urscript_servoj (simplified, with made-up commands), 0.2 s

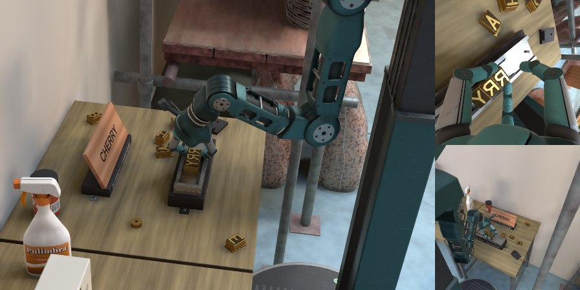R joints -20 -5 125 -19 -90 155, 376 -10 827, 0 -54 -84, -87 -41 27, 44, tips 0 -29 153, 29 17 153, -25 14 154. Torso joints 649. Camera 227 1406 1791, 5 -83 -56, -99 -11 6
servoj([-0.3448, -0.0869, 2.1790, -0.3317, -1.5658, 2.7110])
rq_move(178)
set_thumb([0.000, -0.029, 0.153])
set_index([0.029, 0.017, 0.153])
set_middle([-0.025, 0.014, 0.154])
set_torso([0.649])

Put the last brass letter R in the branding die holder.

servoj([-0.3446, -0.0871, 2.1767, -0.3320, -1.5637, 2.7120])
rq_move(185)
set_thumb([0.000, -0.027, 0.153])
set_index([0.026, 0.015, 0.153])
set_middle([-0.024, 0.014, 0.153])
